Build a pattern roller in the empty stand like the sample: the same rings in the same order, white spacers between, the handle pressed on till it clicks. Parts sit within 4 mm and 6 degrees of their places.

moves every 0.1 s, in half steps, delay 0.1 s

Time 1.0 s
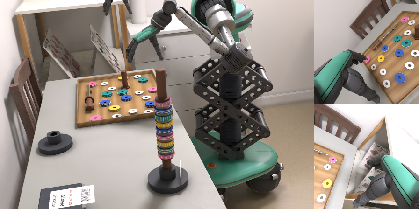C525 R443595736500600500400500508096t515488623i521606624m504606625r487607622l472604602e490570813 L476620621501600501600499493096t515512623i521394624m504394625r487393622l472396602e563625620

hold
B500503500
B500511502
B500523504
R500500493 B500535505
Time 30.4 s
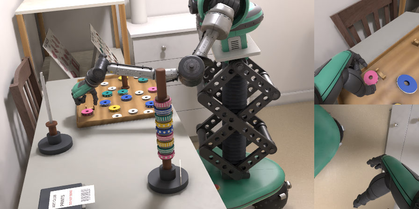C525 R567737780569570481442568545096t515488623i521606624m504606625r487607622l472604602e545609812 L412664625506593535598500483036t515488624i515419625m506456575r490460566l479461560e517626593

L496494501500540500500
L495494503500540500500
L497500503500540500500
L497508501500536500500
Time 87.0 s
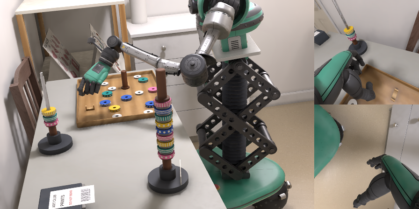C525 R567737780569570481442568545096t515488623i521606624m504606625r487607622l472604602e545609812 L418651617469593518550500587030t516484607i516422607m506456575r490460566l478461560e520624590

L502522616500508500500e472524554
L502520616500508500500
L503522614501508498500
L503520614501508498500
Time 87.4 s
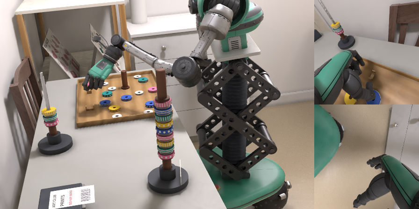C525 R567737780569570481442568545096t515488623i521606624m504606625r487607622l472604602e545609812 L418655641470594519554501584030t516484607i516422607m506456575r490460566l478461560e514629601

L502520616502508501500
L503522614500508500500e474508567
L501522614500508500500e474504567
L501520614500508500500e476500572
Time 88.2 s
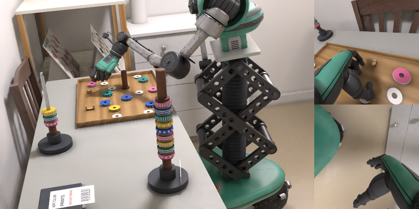C525 R567737780569570481442568545096t515488623i521606624m504606625r487607622l472604602e545609812 L420664688473594522563500578030t516484607i516422607m506456575r490460566l478461560e504632630

L501536593500506500500
L503542562500504500500
L502536532e497494522
L503520511
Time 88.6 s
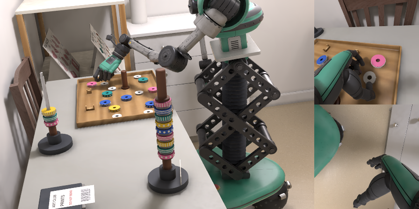C525 R567737780569570481442568545096t515488623i521606624m504606625r487607622l472604602e545609812 L420672705474594523566500575030t516484607i516422607m506456575r490460566l478461560e503630645

L499504502
hold
hold
L501516498502502501500t500497499i500502500
L499530497t501493499i500505500
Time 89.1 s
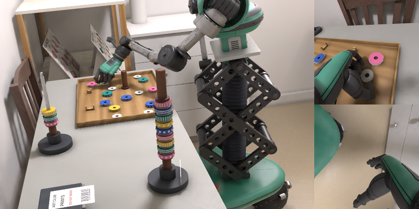C525 R567737780569570481442568545096t515488623i521606624m504606625r487607622l472604602e545609812 L420673706473594523566500575030t516484607i516422607m506456575r490460566l478461560e502629646

L499532497
L498518499i501505501e497496497
Li500505500e494494494
L501508498t500502500i500500501
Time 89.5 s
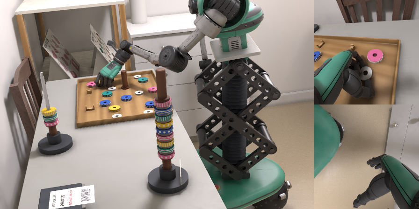C525 R567737780568570481442568545096t515488623i521606624m504606625r487607622l472604602e545609812 L420677705473593524567500574022t517478606i517426607m506456575r490460566l478461560e503630645

Lt499501500i500501500m500500499r500500499l501500499
Lt499498500i500503499m500500497r500500497l501500497
hold
Lt499496500i500505499m500500497r500500497
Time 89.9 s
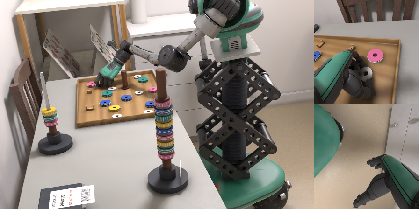C525 R567737780569570481442568545096t515488623i521606624m504606625r487607622l472604602e545609812 L420678705473593524567500575021t517478606i517428607m506456573r490460565l479461559e502629645

L501508498m500500497r500500497l501500497
L501504498
L500484494m500500497r500500497e492494487
L497460482500498500500m500500497r500499497l500500498e487490475
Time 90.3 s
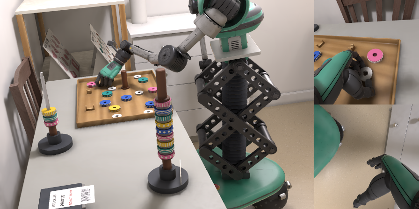C525 R567737780568570481442568545096t515488623i521606624m504606625r487607622l472604602e545609812 L420678705473593524567500574020t517478606i517429607m506456570r490460561l479461555e502629645

L491438455m500500497l500500498e488492454
L492432428500494500500t500498500i500502500m500500497l500499498e495496439
L489438406500492500500m500500499r500498499l500499500e498496430
L487442399500492500500r500499500e501494427
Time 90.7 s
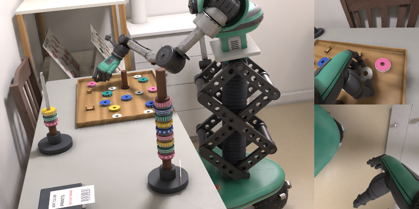C525 R567737780569570481442568545096t515488623i521606624m504606625r487607622l472604602e545609812 L419668697473593524565500576020t516478606i517429607m506456566r490460559l479460553e500628637

L486446394500492500500t501497499i501504499e503492427
L486446394500492500500e504488430
L486446394500492500500e505486434
L486444394500492500500t500498499i500502499e504482436
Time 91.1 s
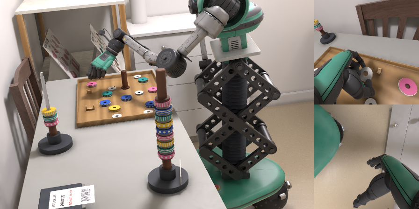C525 R567737780569570481442568545096t515488623i521606624m504606625r487607622l472604602e545609812 L416656676471593522561500580020t517478606i517429608m506456566r490459559l479460553e501627622

L486446394498492499500m500500501r500500501
L486444394498492499500l500500501
L485446396500492500500m500500502
L485446396500492500500
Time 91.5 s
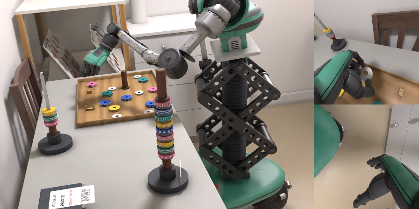C525 R567737780569570481442568545096t515488623i521606624m504606625r487607622l472604602e545609812 L413645655470593520556500583020t517477606i517429608m506456566r490459559l479460554e502623609

L486446394500492500500e508470450
L486444394500492500500e508466450
L486444394500492500500e506468456
L487446397498492499500e506470462
